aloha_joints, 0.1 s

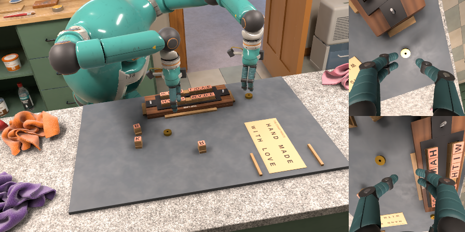R joints 124 71 -86 106 107 -86 -65, 496 -185 946, 0 1 -100, -57 82 1, 39, tips 0 -28 145, 12 26 146, -12 31 147. L joints 130 34 -101 49 -63 85 143, 647 69 934, 0 0 -100, -24 97 0, 37, tips 0 28 146, 12 -26 147, -12 -26 147. Torso joints 392. Base. Camera 1116 -920 1605, -52 61 -60, 80 60 -9
[2.265, 0.586, -1.770, 0.850, -1.091, 1.476, 2.489, 0.29, 0.000, 0.028, 0.146, 0.012, -0.026, 0.147, -0.012, -0.026, 0.147, 2.158, 1.241, -1.495, 1.842, 1.860, -1.504, -1.126, 0.31, 0.000, -0.028, 0.145, 0.012, 0.026, 0.146, -0.012, 0.031, 0.147, 0.392, 0.000, 0.000, 0.000]

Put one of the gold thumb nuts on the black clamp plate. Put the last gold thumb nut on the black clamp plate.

[2.253, 0.576, -1.774, 0.845, -1.094, 1.457, 2.520, 0.29, 0.000, 0.027, 0.146, 0.012, -0.026, 0.147, -0.012, -0.026, 0.147, 2.128, 1.285, -1.466, 1.826, 1.845, -1.536, -1.619, 0.28, 0.000, -0.027, 0.145, 0.012, 0.027, 0.146, -0.012, 0.028, 0.147, 0.391, 0.000, 0.000, 0.000]
